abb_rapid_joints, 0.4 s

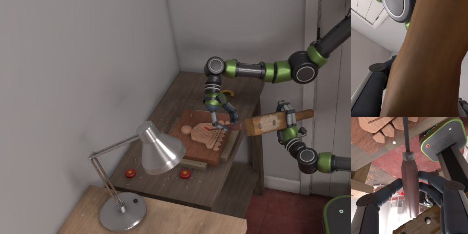R joints -8 40 66 49 -88 158, 638 0 137, -41 38 -83, -66 -75 -2, 22, tips 0 -18 144, 12 21 146, -12 21 146. L joints -13 -14 100 105 -46 -124, 439 -33 208, 16 -69 70, 62 -48 -62, 0, tips 0 1 142, 12 -2 144, -12 -7 142. Torso joints 607. Base. Camera 516 1301 1275, 19 -76 -63, -98 -11 -16
T_ROB_R: MoveAbsJ [-7.8,39.8,66.0,48.8,-88.2,157.6], vmax, fine, tool0;
T_ROB_R: g_MoveTo 21.7;
T_ROB_R: Set_thumb [0.0,-18.1,143.8];
T_ROB_R: Set_index [11.5,21.0,145.9];
T_ROB_R: Set_middle [-11.5,20.5,146.2];
T_ROB_L: MoveAbsJ [-13.3,-13.8,99.9,105.3,-46.1,-124.3], vmax, fine, tool0;
T_ROB_L: g_MoveTo 0.0;
T_ROB_L: Set_thumb [0.0,0.7,141.7];
T_ROB_L: Set_index [11.5,-1.8,143.8];
T_ROB_L: Set_middle [-11.5,-7.4,142.0];
Set_torso [606.7];
Set_base [0.0,0.0,0.0];

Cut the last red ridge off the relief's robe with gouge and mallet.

T_ROB_R: MoveAbsJ [-7.7,39.8,65.9,48.8,-88.2,157.5], vmax, fine, tool0;
T_ROB_R: g_MoveTo 6.8;
T_ROB_R: Set_thumb [0.0,6.1,132.8];
T_ROB_R: Set_index [11.5,0.4,138.1];
T_ROB_R: Set_middle [-11.5,0.5,138.5];
T_ROB_L: MoveAbsJ [-12.8,-9.6,95.7,100.6,-52.4,-115.4], vmax, fine, tool0;
T_ROB_L: Set_thumb [0.0,-17.4,129.5];
T_ROB_L: Set_index [11.5,13.9,136.3];
T_ROB_L: Set_middle [-11.5,-1.9,139.8];
Set_base [0.0,0.2,0.1];
